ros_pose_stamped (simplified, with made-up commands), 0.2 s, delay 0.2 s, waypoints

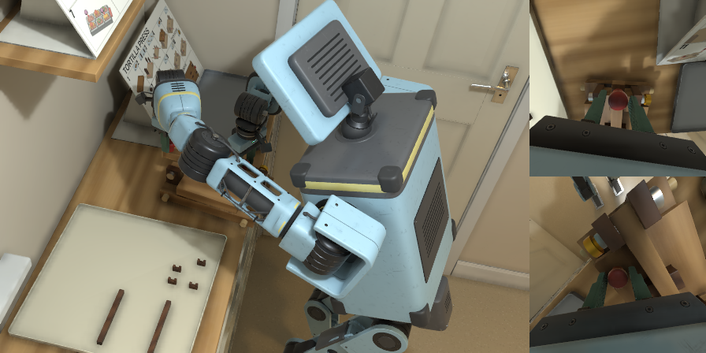R 399 -92 88, 1 0 -100, 29 96 0, 39. L 595 -18 136, 0 0 -100, -8 -100 0, 39. Base. Camera -84 1152 1380, 22 -67 -71, -91 -41 10
right_pose: {position: {x: 0.3991, y: -0.0918, z: 0.0880}, orientation: {x: 0.146, y: 0.989, z: 0.000, w: 0.006}}
right_gripper: {position: 0.0386}
left_pose: {position: {x: 0.5946, y: -0.0179, z: 0.1360}, orientation: {x: 0.999, y: -0.038, z: 0.002, w: 0.001}}
left_gripper: {position: 0.0387}
base: {forward: 0.0000, left: 0.0000, turn_left: 0.000}

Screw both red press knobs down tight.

right_pose: {position: {x: 0.3990, y: -0.0920, z: 0.0878}, orientation: {x: -0.299, y: 0.954, z: -0.005, w: 0.006}}
left_pose: {position: {x: 0.5947, y: -0.0184, z: 0.1362}, orientation: {x: 0.918, y: 0.396, z: 0.003, w: 0.001}}
base: {forward: 0.0001, left: -0.0002, turn_left: 0.000}
